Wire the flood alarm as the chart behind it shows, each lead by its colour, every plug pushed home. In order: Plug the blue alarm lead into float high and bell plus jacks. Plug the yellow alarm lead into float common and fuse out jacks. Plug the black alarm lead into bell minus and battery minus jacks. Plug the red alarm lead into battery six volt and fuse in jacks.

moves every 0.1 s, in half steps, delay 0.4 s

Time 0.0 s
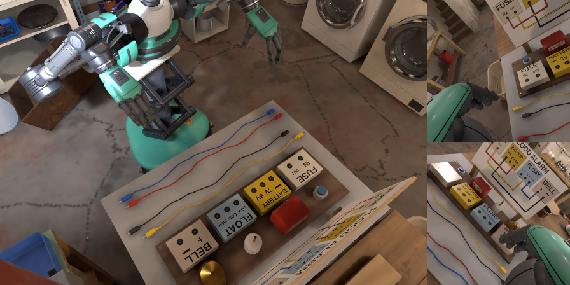C556 R448667389500600501577501436096t515488623i521606624m504606625r487607622l472604602e368674421 L537661440499600500424500564096t515512623i521394624m504394625r487393622l472396602e531652531

hold
B502500495
B508499484
R500500500 B517497468
B525495453
L502504491 B530494442
B533493435
B534492434
B533493437
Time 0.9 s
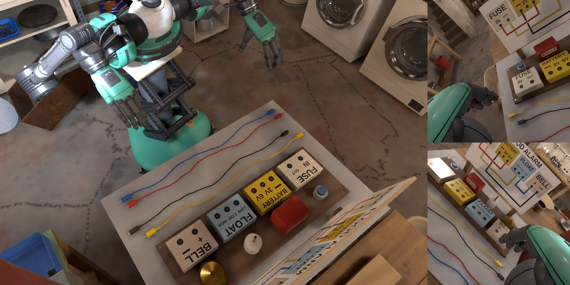C556 R441666386500600500573500431096t515488623i521606624m504606625r487607622l472604602e365674421 L534661431500600500428500569096t515512623i521394624m504394625r487393622l472396602e532652524

B528494444
B522496455
B514497471
B507499487
hold
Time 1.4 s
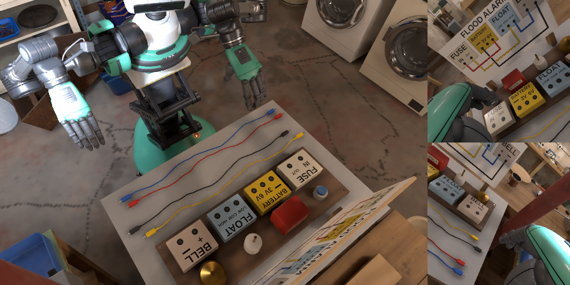C556 R417667371500600501556501417096t515488623i521606624m504606625r487607622l472604602e351674424 L517661395499600500445499583096t515512623i521394624m504394625r487393622l472396602e537652487

hold
hold
hold
hold
Lm500501500
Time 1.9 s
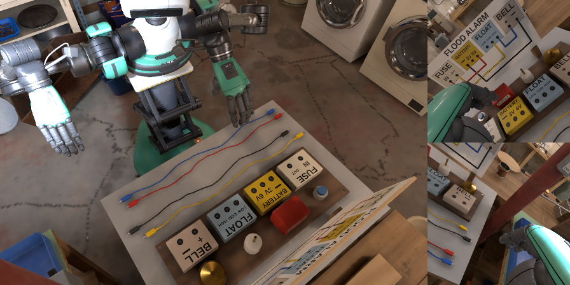C556 R408667369500600501549501413096t515488623i521606624m504606625r487607622l472604602e345674426 L510661385500600500451499587096t515512623i521394624m504394625r487393622l472396602e536652472

Li498500500m500515500r500508501l500501501
Li496500500m500547485r500538496l502520507
Li495500500m501555465r502563471l505552498
Lm502542453r502554450l507563471
Li498500500m502518464r502527451l505542452
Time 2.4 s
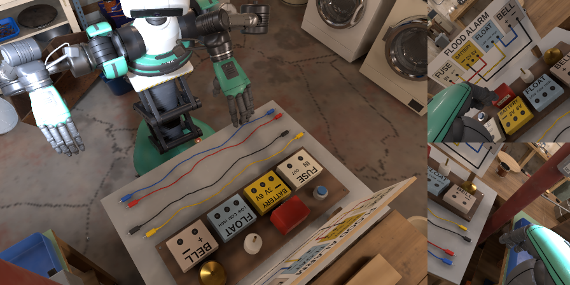C556 R408667368500600501549501413096t515488623i521606624m504606625r487607622l472604602e345674426 L510661385499600500451499587096t515512623i521394624m504395625r487393622l472396602e536652472

Lr501505473l502514464
Ll500500482
Lr501500498l500499495
Rm500499500 Lr500500498l500499497
Ri498500500m500485500r500492501l500499501
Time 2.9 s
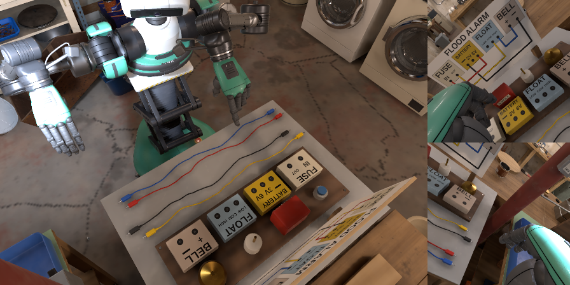C556 R408667369500600501549501413096t515488623i521606624m504606625r487607622l472604602e345674426 L510661385499600500451499587072t515512623i516396624m506456577r489460571l479463570e536652472

Ri496500500m500453485r500462496l502480507 Ll501500499
Ri495500500m501445465r502437471l505448498
Rm502458453r502446450l507437471
Ri498500500m502482464r502473451l505458452
Rr501495473l502486464
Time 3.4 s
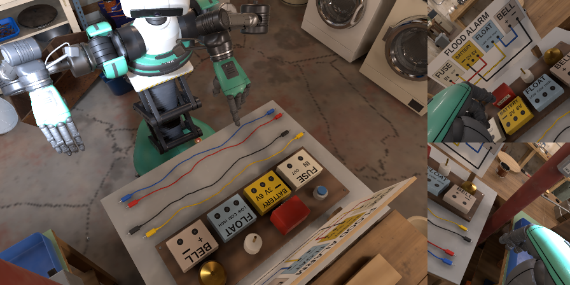C556 R408667369500600501549501413096t515488623i520606624m504597625r487601622l472603603e345674426 L510661385499600500451499587072t515512623i516395624m506457575r490460566l478461560e536652472

Rl500500482
Rr500501497l500501496
R500500500499500501500t500505501i500495501l501501496 L502502504501500499500t500495501i500505501
R501502501497500503500t500511501i500489501 L506506508504498493500t500489501i500511501
R506508500495498509500t500512501i500489501 L515518522508498488500t500488501i500511501
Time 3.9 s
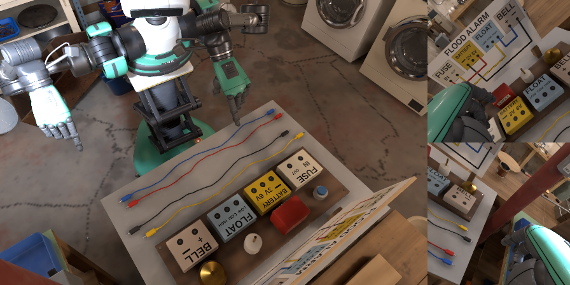C556 R408667369500600501549501413072t515488623i516605624m506544575r490540568l478538564e345674426 L510661385499600500451499587072t515512623i516395624m506457575r490460566l479461560e536652472

R511520497492498512500t500513500i500488500 L527534538509498484500t500487500i500512500
R517536494489498517500t500512500i500487500 L542550555512498481500t500488500i500513500
R525552490487496520500t500513500i500487500 L553562567513496480500t500487500i500513500e559512548
R531566487485496522500t500513500i500487500 L557566574512496481500t500487500i500513500e559504560
R532574486485496522500t500512500i500488500 L557568577512496484500t500488500i500512500e557510560
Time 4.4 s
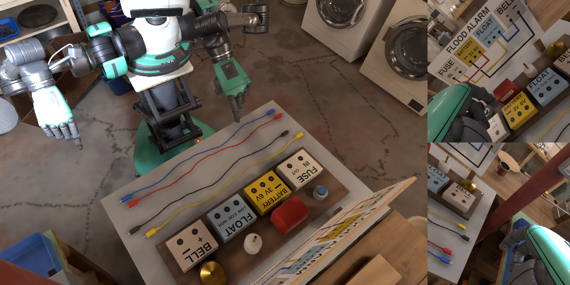C556 R409668368496600498550500413055t515499624i516594625m506543575r490541566l479539560e345674426 L512664388505600504450499587055t515501624i516406625m506457575r490460566l479461560e537652473

R532580486487496520500t500510500i500489500 L557572577512498484500t500490500i500511500e551506566
R532582486485496519500t500508500i500496500 L557574574512498484500t500492500i500504500e545508566
R532582486487496518500t500502500i500497500 L557572574512498484500t500498500i500503500
R530582484487496518500t500503500i499498500 L557576574512496484500t500497500i499502500
R530580484487498518500t500503499i500495499m500500499 L556574572512496484500t500497499i500505499m500500499
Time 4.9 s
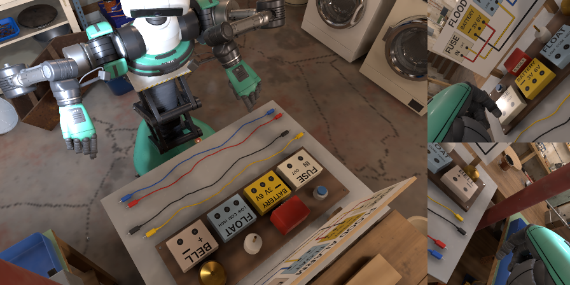C556 R415684365478597486553500415026t515518624i516574625m506543575r490541566l479539560e345676425 L526681406522597514448500585026t515482624i516426625m506457575r490460566l479461560e551655485

R529584486487498518500t501514497i501485497m500500497r500500497l500500498 L556578572512498484500t501486497i501515497m500500497r500499498l500499498
R528584487489496517500t500503500i500497500m500500499r501500500l500500499e522496479 L554578571511498485500t500497500i500503500m500500499r500499500l500500499
R526584489489496517500t501509498i501492498m500500498r500500498l500500499e524496476 L553580570511496485500t501490498i501508498m500500498r500499498l500500498
R524580489489498515500t499493502i499508502m500500502r500500501l500500501e526496475 L551582568512496484500t499507502i499492502m500500502r500500501l500500501
R519580491491498513500i499507501r500500501 L548588566512498484500i499493501
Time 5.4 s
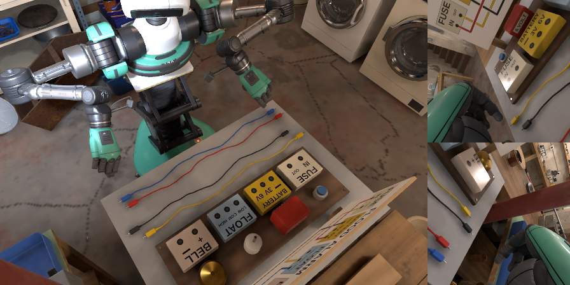C556 R422705360463589475555499416015t515525624i515567625m506543574r490541566l479539560e348678422 L542700425535591523446499584016t515475624i515433625m506457574r490460566l479461560e563661501

R515568492491498510500 L544584556509498484500
R511558497495498506500t500497500 L535578545506498487500t500503500
R507542498497498503500 L524564533505498491500
R501528499 L514548518
R500516500 L505528507
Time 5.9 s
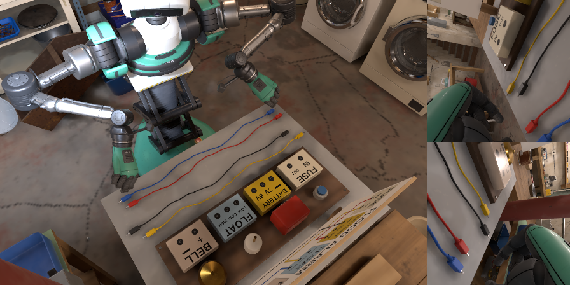C556 R428726357451581466557500418014t515526625i515567625m506543574r490540566l478539559e354677415 L556721443547582532444500583014t515474625i515433625m506457574r490460566l478461559e569671516

R500508500 L501512501
hold
hold
R499498501
R499502501 L497502500
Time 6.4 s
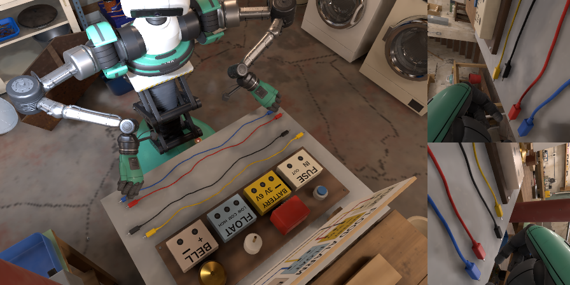C556 R429734356450579464558500418017t515525624i515568625m506543575r490540566l478539559e357679413 L561734449551579535443500582017t515475624i515431625m506457575r490460566l478461559e571677521

R497512503 L496510502
R496524504 L494524500
R497534506 L496534499
R499534504t500505500i500496500 L499534499t500495500i500504500
R499530501 L499528501
R499518501t500505500i500496500 L499518501t500495500i500504500
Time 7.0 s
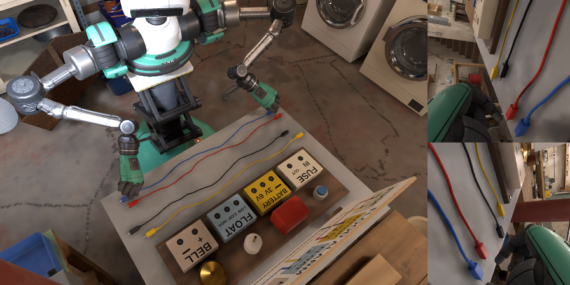C556 R428736357450579464558500418017t515525624i515568625m506543575r490540566l478539559e357679413 L560736449551579535443500582017t515475624i515431625m506457575r490460566l478461559e571678521

R499508501t500504500i500495500 Lt500496500i500504500
Rt500504500i500496500 Lt500496500i500504500
Rt500504500i501495500 Lt500496500i500505500
Rt500504500i500495500 Lt500496500i500505500
Rt500504500i500495500 Lt500496500i500505500
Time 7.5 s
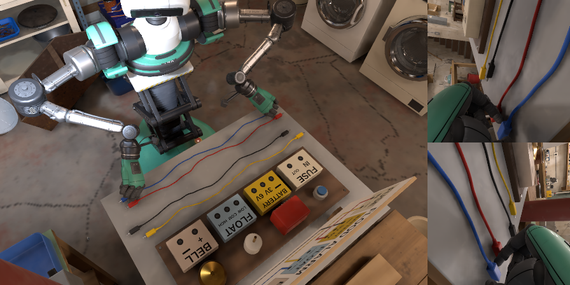C556 R428743357450579464558500418009t515530624i515564625m506543574r490540566l478539559e358681412 L560743449551579535443500582010t515470624i515435625m506457574r490460566l478461559e571680519

Rt500502500 Lt500496500i500505500
R500500500t501504498i501496498m500500499 Lt501497499i501504499m500500499
Rt501509497i501491497m500500497r500500497l500500498 Lt501491497i502509497m500500497r500500498l501500498
R500492500t502515495i503486495l501500497 L499492499t502483493i503517492r500500497
R503476500i502486495m500500497r500500497 L497476494t502482493i503518492m500500497l501500497
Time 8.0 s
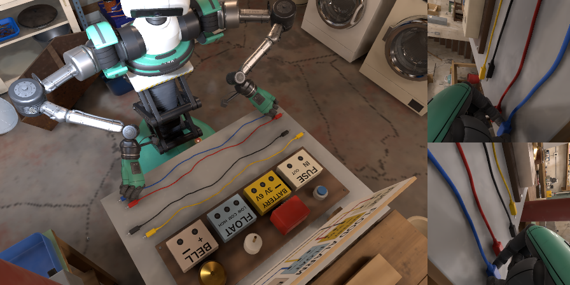C556 R428743357450579464558500418003t515534625i516559626m506543574r490540566l478539559e358682412 L560743449551579535443500582003t515466625i516441626m506457574r490460566l478461559e571680519

R510452498501502493500m500500497r500500497l501501497e497480503 L483454480496498504500t502484494i503515494m500500497r500500497
R520432496502508483500m500500497r500500497e497478503 L463436458489494509500t501486495i502513495m500500497r500500497l501500498
R531424493503516470500m500500497r500500497l500500498e504480498 L443430432479490514500m500500497l500500498e487466440
R542432490504522460500m500500497r500500497l500500498e510484495 L430436414473488518500m500500497r500500497l500500498e481466426
R552440485505524453500e515484492 L422444402467488521500
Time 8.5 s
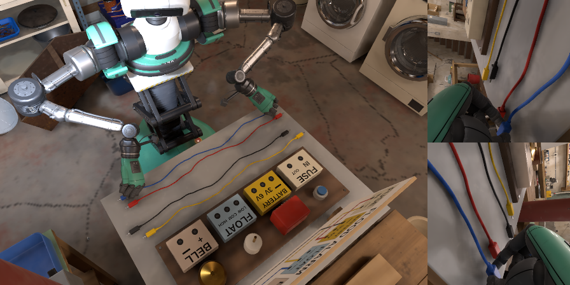C556 R428740357450579464558500418001t515535624i516558625m506544571r490540563l479539557e357681412 L559740448550579535443500582000t515465624i516443625m506457571r490460563l479461557e571680518

R554452482506524452500m500500497r500501497l500501498e518486489 L419456396466488523500t502486495m500500497r500499497l500499498
R556460480506524452500 L419464393467486524500t503483494i503517494m500500497l500499498
R557468479503524452500m500500497l500501498 L420470392467486524500t504479492i504520491m500500497r500499498l500499498
R556474478503524452500r499501499 L424474390464486524500t504476490i505523489m500499498r500499498
R555480475505524450500 L426478389463486523500t504473488i503526487l500499499
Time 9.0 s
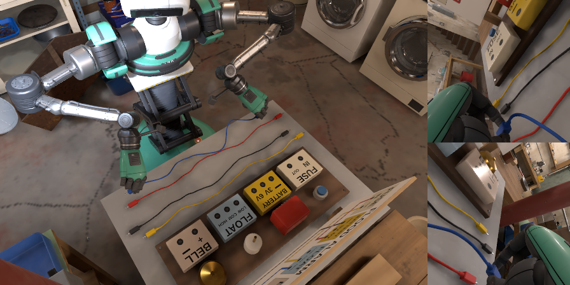C556 R439724355472592473541486410001t515535624i516557625m507544567r491540559l479540553e359676412 L542725428535592520435508575000t514465624i516442625m507456567r490460559l479461554e567672503

R553484472505524450500t502518494i503483493m500501499r499502499l500501500 L430480387461486524500t506471486i502528485m500499499r499499499
R554488471503524452500t502516494i503485494m500501499 L431484386460484526500t507469485i506529485r499499499l500499499
R551492468503524452500t502517494i503483493e522502488 L437488383457484529500
R551496468505524450500t501514495i502487495 L442490379455484529500
R549498464505524450500t502517494i503483493 L451494382455482529500
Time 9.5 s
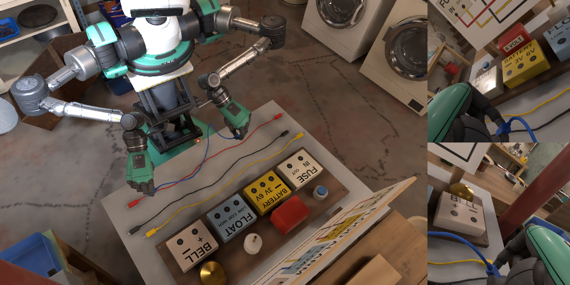C556 R455717349509597480512479403001t515535624i516557625m507544564r490542556l478541551e365675408 L521718398513599495423513563000t513464624i516443625m507455563r490458556l478459551e555672482

R548500462505524450500t502514495i503486494 L461498386452482529500
R546506461503524452500t502515495i502485494 L473506394452480529500
R546510458503526452500t503519493i502482492 L486510400450480531500
R545514457504524455500t504522491i503479490 L499514409455482529500t508470485r500499500
R539520457502520459500t505525489i505476488e536522487 L512520422457484526500
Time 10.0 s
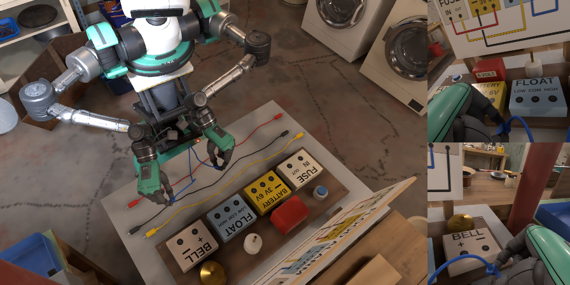C556 R470715340545586477482484403001t515535624i517557625m507545563r490543556l478542551e371677405 L504715367491591460411511545000t513464623i516443625m507455563r490458556l478458551e541678466

R532522462503514470500t505528487i505473486e534516490 L521524438470488518500e473520489
R524522468501508484500t506530485i504471484 L522524455483494509500e476506491
R516514477 L520516472
R508506491t505527488i505474487
Rt505520493i504481492m500501499l500500499 Lt507473488i506527487
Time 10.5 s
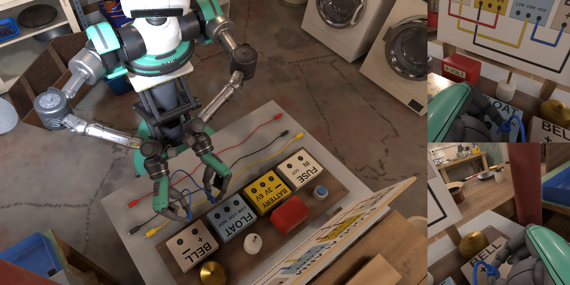C556 R482718328570564468460498409000t514536624i517557625m507545563r490543556l478542551e380683401 L501718342480565427404500527000t514464623i516442625m507455563r490457556l478458551e529687458

R499498501t504513496i502487495r500501499 Lt506481493i504520492m500500499
Lt504487496i502513495r500499499
Rt505513496 L501500499i500514494
Li496516493
Li501514494m500500501
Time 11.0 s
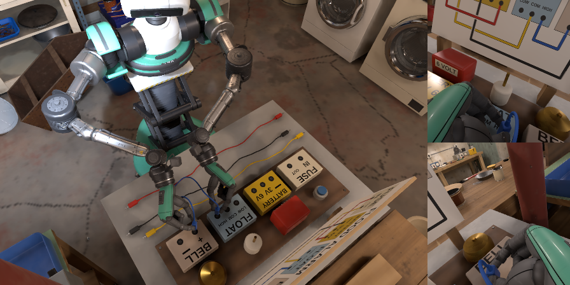C556 R485721324572561467458500409000t514536623i522557625m507545562r490543556l478542551e385685399 L504721336480562424403499525000t516464623i516442625m507455563r490457556l478458551e525688457

Li502513495
hold
Rt500515495i502486495m500499501r500499500l501500501
hold
R500500500 L500500503500500497500
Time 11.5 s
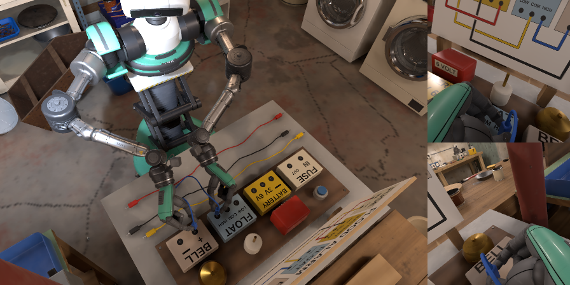C556 R485721324571561467458500409002t516535624i516557625m507546562r490544555l478542550e385685399 L504721336480562424403499525002t517465624i516443625m507455562r490456555l478458551e525688457

R501502499499500504500 L500502503500500494500
R500506497499500507500 L499506501501500490500
R500506497499500507500 L499508501499500489500
R500506497497500506500 L499508501501500490500
R501506499 L499508501501500493500t501486495r500501500
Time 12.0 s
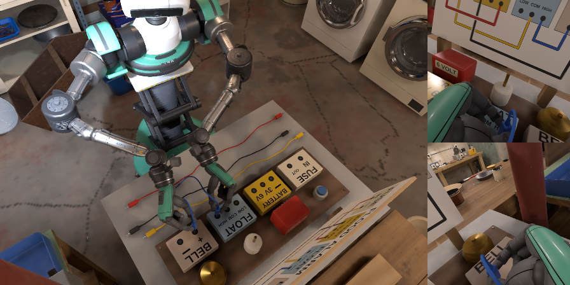C556 R485721324571562466458500409001t514535624i516558625m507545563r490543556l478542551e385685399 L505721337480562424403501525002t517465624i516442625m507455563r490456555l478458551e525688457

R500508500500500503500 L499508501
R500510500 L499508501500500497500
R500510500 L500508500
R500510500 L500510500
R499510501 L500510500
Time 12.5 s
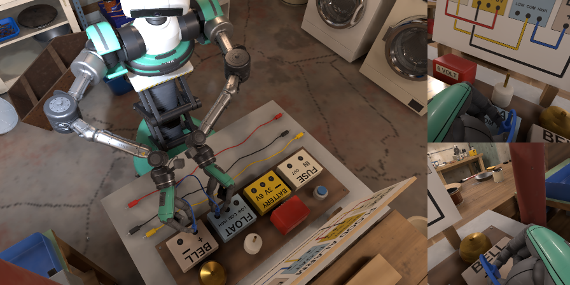C556 R485723323568565466458496409001t514535624i516558625m507545563r490543556l478542551e387685399 L505723337485564424404508526002t517465624i516442625m507455563r490457555l478458551e523689456

hold
R500504500t502518494i503483493 Lt500486495
Rt502521492i504479491
Rt503524490i505476489 Lt500485495i503515495
Rt503527488i505473487 Lt500481493i503518493
